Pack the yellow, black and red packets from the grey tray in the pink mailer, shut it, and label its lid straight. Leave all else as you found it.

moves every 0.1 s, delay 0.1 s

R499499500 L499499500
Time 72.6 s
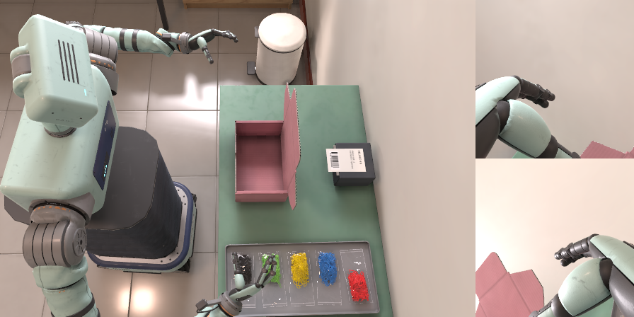C567 R515746287509488599592463487081t513490603i518589604m503590605e422746229 L492732437570491429431521430081t513510603i518411604m503411605e373742455

R500499500
R504499501498502500500
R511499502496506499500
R519500502494509499500e509502503
R527502502491512500500e513500503
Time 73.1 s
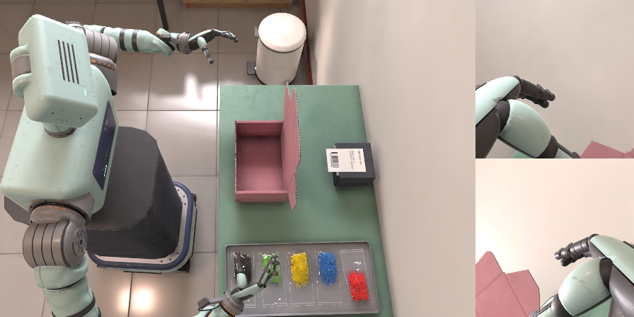C567 R519746287515492599591461484081t513490603i518589604m503590605e424747230 L491732437570491429431520430081t513510603i518411604m503411605e373742455

R533503503488515501500e515501505
R537504502485518502500e517502507 L499498500
R539506502483519504500e520502508
R540507502480519506500e523501509
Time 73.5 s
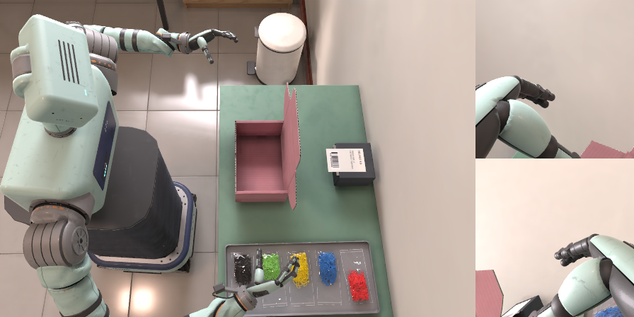C567 R538750288540515591585458469081t513490603i518589604m503590605e432747233 L492732437570491429431520430081t513510603i518411604m503411605e373742455

R540509501477519508500e525500511
R536510501475518511500e527498513
R530511502473515513500e528497513
R523512503471512516500e529496514
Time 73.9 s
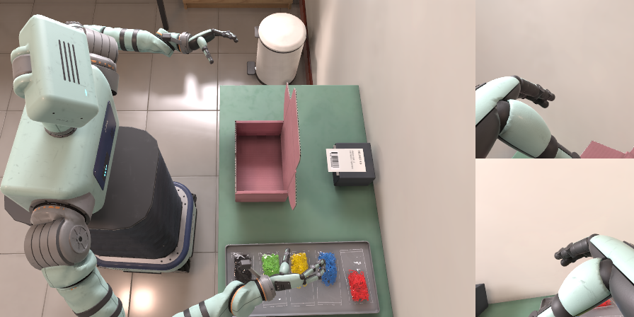C567 R553756289555546570583457463081t513490603i518589604m503590605e444746238 L492732437570491429431520430081t513510603i518411604m503411605e373742455

R516510503469509518500e530494515
R509507504468505519500e529491516
R501505504468502519500e528490516
R496500503469499519500e527489516
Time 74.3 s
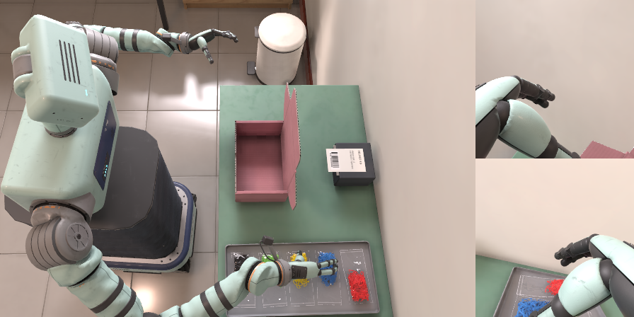C567 R559762289544584533589464473081t513490603i518589604m503590605e456743245 L492732437570491429431520430081t513510603i518411604m503411605e373742455

R492496502470496519500e526488516
R489492501471494518500e523488515
R488489500474494517500e521488515
R488487499477493515500e518489513
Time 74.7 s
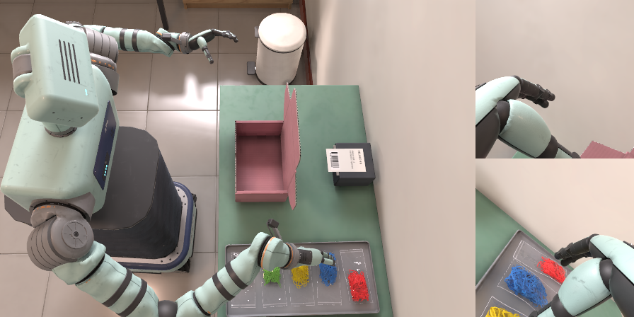C567 R554760288516598489598484494081t513490603i518589604m503590605e466738251 L492732437570491429431520430081t513510603i518411604m503411605e373742455

R490486499480493512500e515490511
R492487498484495509500e512492510
R493489499488496507500
R495492499492497505500
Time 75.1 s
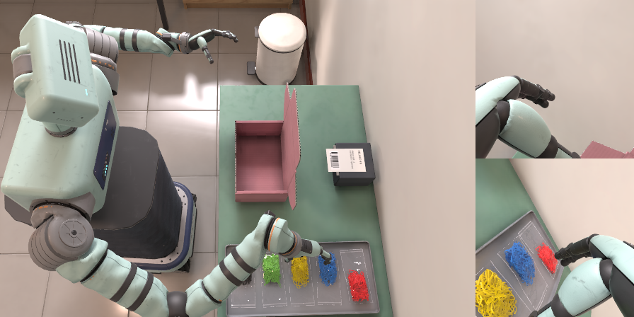C567 R550755287504594465600498506081t513490603i518589604m503590605e470735255 L492732437570491429431520430081t513510603i518411604m503411605e373742455

hold
hold
hold
hold
hold
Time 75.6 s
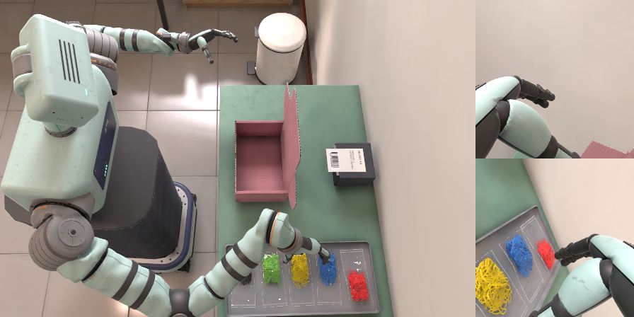C567 R550755287502593463600500506081t513490603i518589604m503590605e471734255 L492732437570491429431520430081t513510603i518411604m503411605e373742455

R498497499
hold
hold
R499500500
R499511502
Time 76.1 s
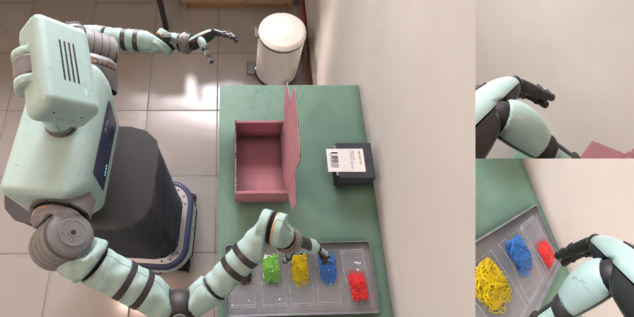C567 R549754287503593463600500506081t513490603i518589604m503590605e471734255 L492732437570491429431520430081t513510603i518411604m503411605e373742455

R499522504
R499526500
R499525496
R498515496
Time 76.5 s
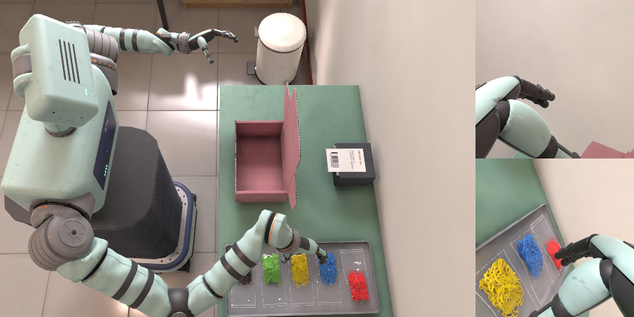C567 R549764288502593463600500506081t513490603i518589604m503590605e469738256 L492732437570491429431520430081t513510603i518411604m503411605e373742455

hold
hold
hold
R500510500500499500500t500502501i500498501m500497500
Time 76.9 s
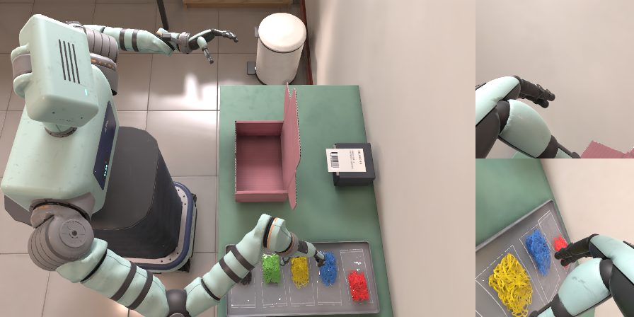C567 R549767287502593463600500506081t513490603i518589604m503590605e468739255 L492732437570491429431520430081t513510603i518411604m503411605e373742455

R501521500t500508501i500492501m500492500
R501522499t500506501i500493501m500499500
R500519499t500511502i500493501m500495500
R499516499t500502500i500499500m500498500
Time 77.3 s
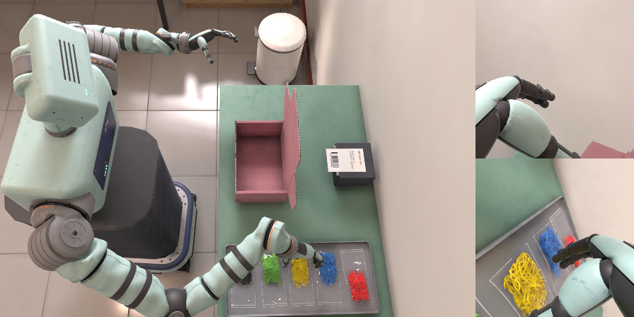C567 R550778287502593463600500507071t513499605i518581606m504584605e467741256 L492732437570491429431520430081t513510603i518411604m503411605e373742455

R499512498t500503500i500497500m500495500
R499506498t500501499m500495500
Rt500510501i500494501
Rt500501500i500499500m500498500
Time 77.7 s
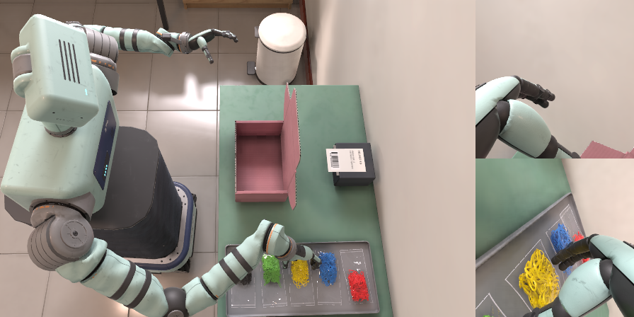C567 R550780286503593463600500507064t513502605i518578606m504579605e466742256 L492732437570491429431520430081t513510603i518411604m503411605e373742455

Rt500506500i500496500m500498500
Rt500496499i500502499m500499500
Rt500501500i500501500m500498500
R499500499t500507500i500497500m500495500
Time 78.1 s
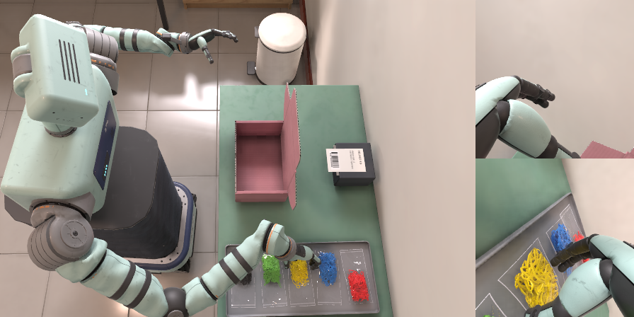C567 R550780286503593463600500507061t513503605i518577606m504578605e466742256 L492732437570491429431520430081t513510603i518411604m503411605e373742455

R499503499t500515499i500491500m500493499
Rt500516499i500490500
Rt501515498i500489499m500492499
Rt501513498i500489499m500491500
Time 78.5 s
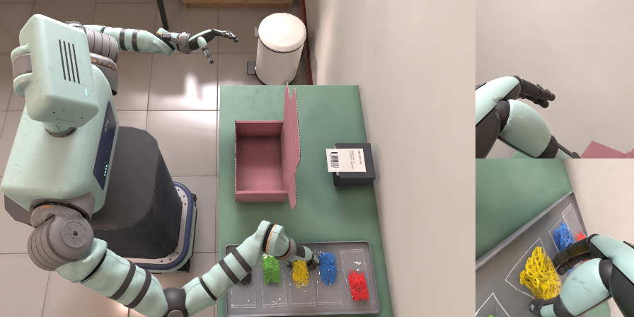C567 R550781286503593463600500507038t513519604i518567606m504570604e466742256 L492732437570491429431520430081t513510603i518411604m503411605e373742455

Rt501511497i500489498m500490499
Rt500510497i500490498m500491499
Rt500508498i500492499m500492500
Rt500507499i500494499m500494500
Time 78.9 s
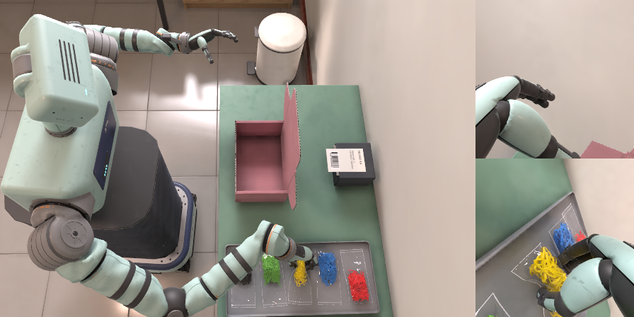C567 R550781286503593463600500507015t514530601i518556604m504559604e466742256 L492732437570491429431520430081t513510603i518411604m503411605e373742455

Ri500495499m500495500
Rt500505499i500495499m500495499
Rt500505498i500495499
Rt500505499m500496500
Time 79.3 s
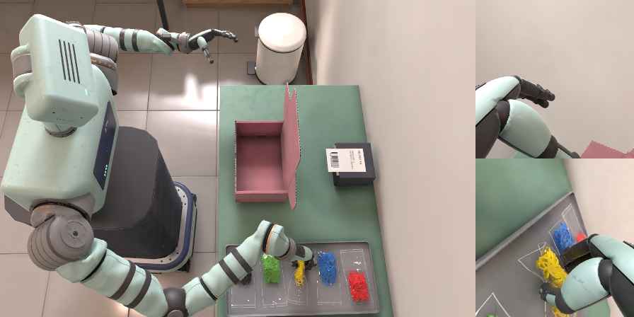C567 R550781286503593463600500507005t514535601i518551603m504553603e466742256 L492732437570491429431520430081t513510603i518411604m503411605e373742455

Rt500505499i500496499
Rm500497500
Rt500505498i499495499m500497499
Rm500496499
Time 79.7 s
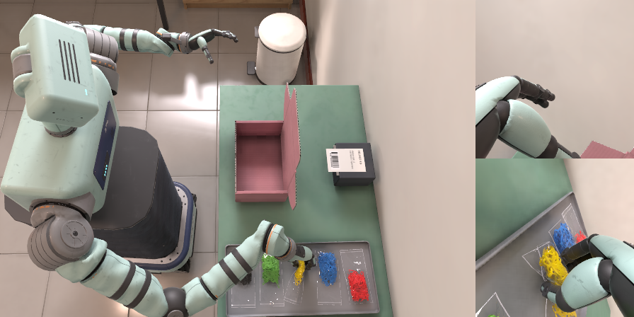C567 R550781286503593463600500507002t514536601i518549603m504551604e466742256 L492732437570491429431520430081t513510603i518411604m503411605e373742455

Rt501506498
Ri500495499
Ri500495499m500497499
Rt501507498i500494499
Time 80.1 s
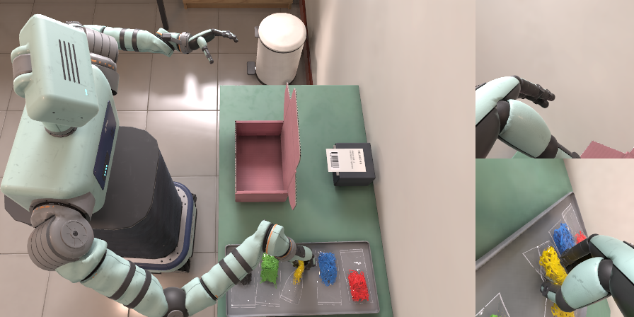C567 R550781286503593463600500507001t514536601i517549604m504550604e466742256 L492732437570491429431520430081t513510603i518411604m503411605e373742455

Ri500494498m500497499
R499498500t501508497m500496499
R499497500i500494498
R499496499i500494498
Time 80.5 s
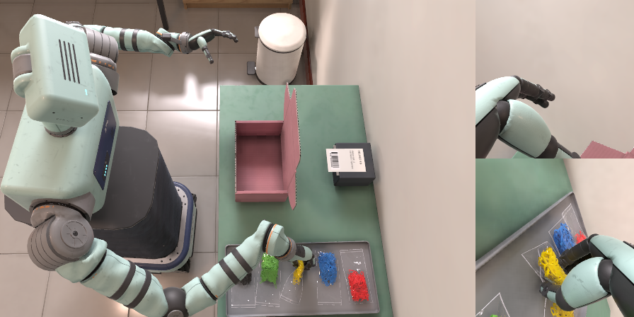C567 R550781286503593463600500507001t514535602i517548604m503549604e466742256 L492732437570491429431520430081t513510603i518411604m503411605e373742455

R499496499t501509497
R499496500m500496499
R500494501i500493498
R499491501t501510496
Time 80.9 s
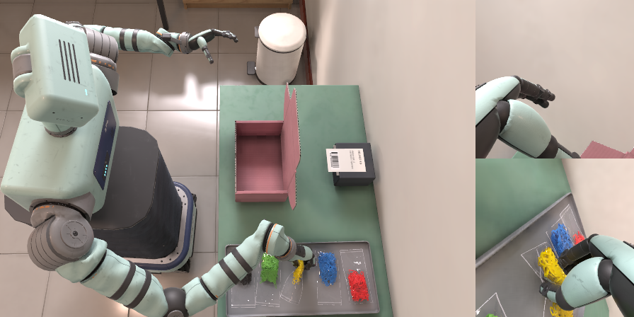C567 R550779287503593463600500507001t514535603i518548604m503549605e466742256 L492732437570491429431520430081t513510603i518411604m503411605e373742455

R499487501
R499482501m500495498
R499478502t501511496e506492499
R499476502
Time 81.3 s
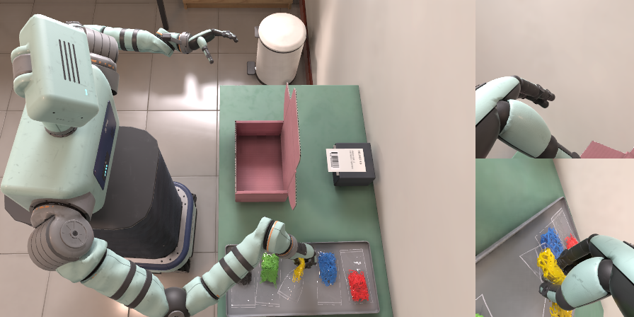C567 R550771288503593463600500507001t514535603i518548604m503548605e467740256 L492732437570491429431520430081t513510603i518411604m503411605e373742455

R499476503i499493497
R499483502
hold
hold
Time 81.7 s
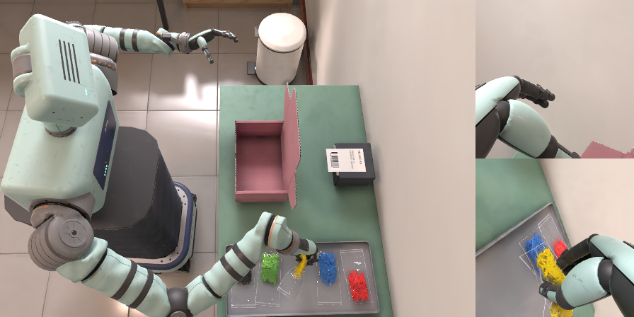C567 R550766288503593463600500507001t513534603i518547604m503548604e469738256 L492732437570491429431520430081t513510603i518411604m503411605e373742455

hold
hold
hold
hold
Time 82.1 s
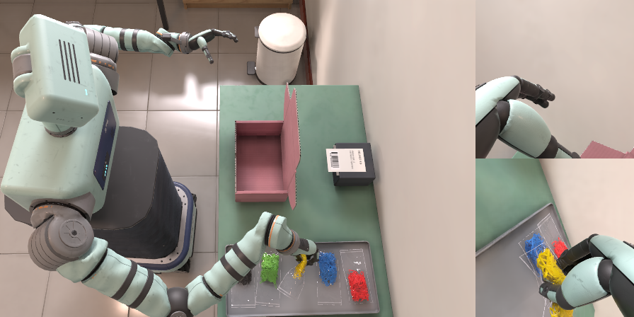C567 R550766288503593463600500507001t513534603i517547604m503548604e469738256 L492732437570491429431520430081t513510603i518411604m503411605e373742455

hold
hold
hold
hold
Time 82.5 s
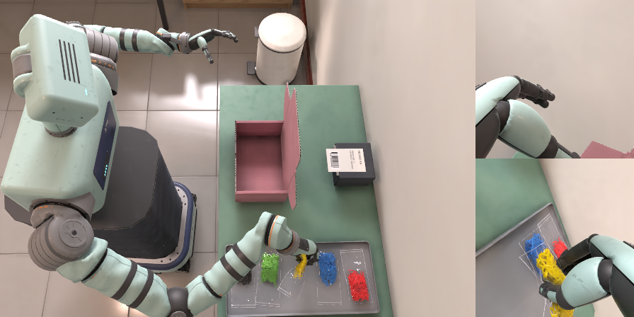C567 R550766288503593463600500507001t513534603i517547604m503548604e469738256 L492732437570491429431520430081t513510603i518411604m503411605e373742455

hold
hold
hold
R498496500
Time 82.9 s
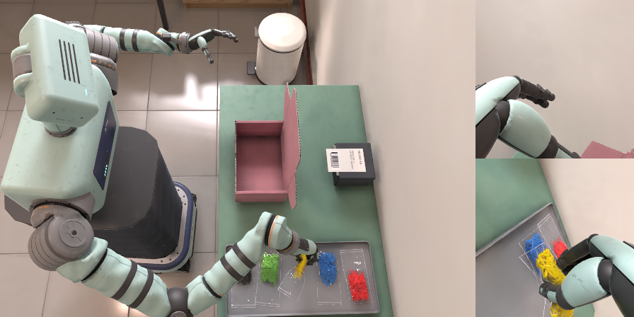C567 R550766288503593463600500507001t513534603i517547604m503548604e469738256 L492732437570491429431520430081t513510603i518411604m503411605e373742455

R495485502
R489474506501499500500
R476473515504499500500
R465477524506499501500
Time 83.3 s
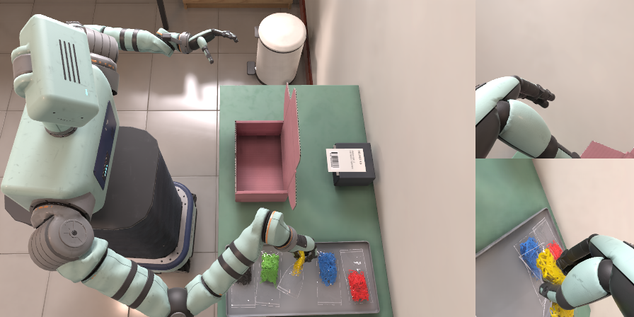C567 R544758292503594465600500508001t513534603i517547604m503548604e468739256 L492732437570491429431520430081t513510603i518411604m503411605e373742455

R462480530507499501500e496511508
R463482534507500501500
R469484540506500501500
R476487545505500500500
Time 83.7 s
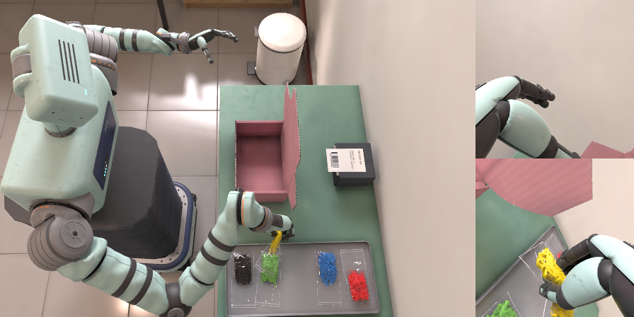C567 R529750307503597475600499510001t513534603i517547604m503548604e467744263 L491732437570491429431520430081t513510603i518411604m503411605e373742455

R484490550504500500500
R490492552504500500500
R493495552503500500500
R495498552503501499500e513490533
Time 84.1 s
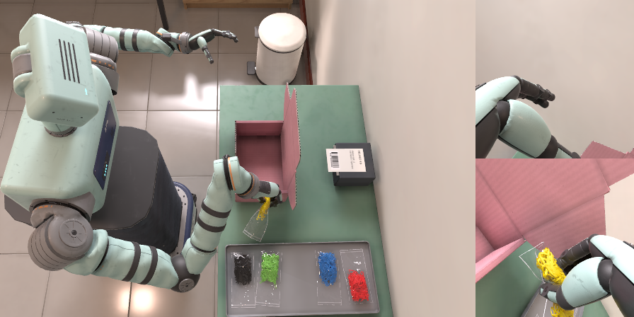C567 R524748330503598481600498509001t513534603i517547604m503548604e471746281 L492732437570491429431520430081t513510603i518411604m503411605e373742455

R497502553504501499500e519478522
R498507551504501500500e521471517
R499511549504501501500e520468518
R500515548504502502500e514473525
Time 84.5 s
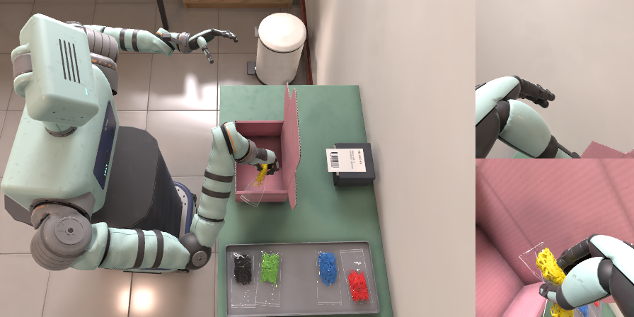C567 R523751354503599484600498507001t513534603i517547604m503548604e479734291 L492732437570491429431520430081t513510603i518411604m503411605e373742454

R501520546504502502500e505485531
R501526542504501501500e498495531
R500535527e494504519
R500542511502500500500e493510507
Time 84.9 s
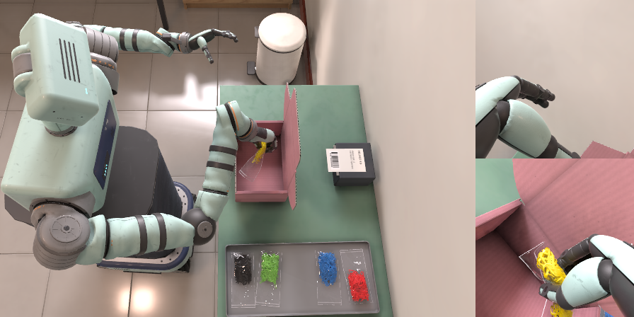C567 R523766372500599488600500504001t513534603i517547604m503548604e479731304 L492732438570491429431520430081t513510603i518411604m503411605e373742454

R500539502e494511501
R499531499e495509499
R499523499e496506499
R499517499t501512495
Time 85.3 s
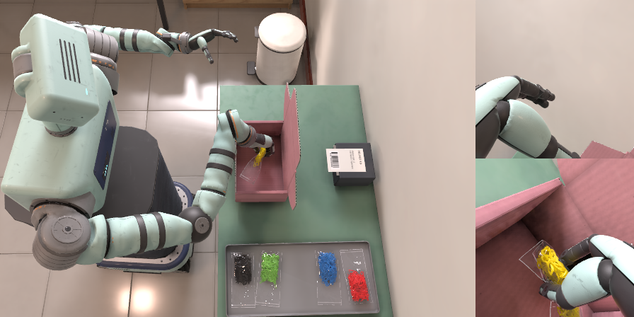C567 R523779372500599488600501505000t513534603i517547604m503547604e477735304 L492732437570491429431520430081t513510603i518411604m503411605e373742454

R499508499
hold
hold
hold
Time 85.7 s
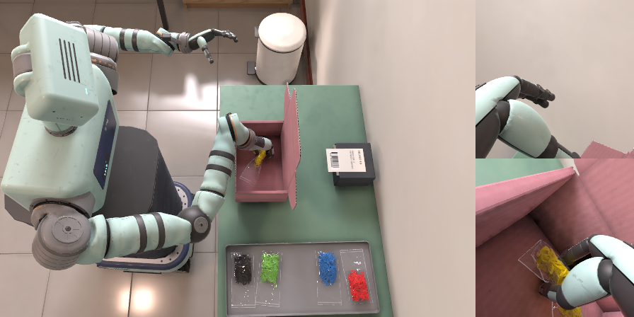C567 R523781372500599489600500505000t513535603i517547604m503547604e476736304 L492732437570491429431520430081t513510603i518411604m503411605e373742454

hold
hold
Rt501506498i500498500m501502501
Rt500484504i500517504m500518504
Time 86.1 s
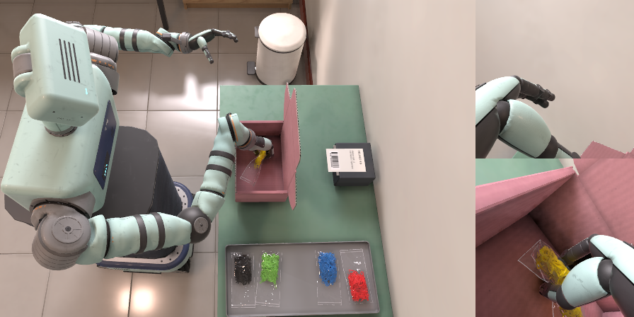C567 R523781372500599489600500505000t513535603i518547604m503547604e476736304 L492732437570491429431520430081t513510603i518411604m503411605e373742454

Rt500461502i500534502m500536502
Rt500459501i500538499m500537500
Rt500467496i500527496
Rt500484496m500512498
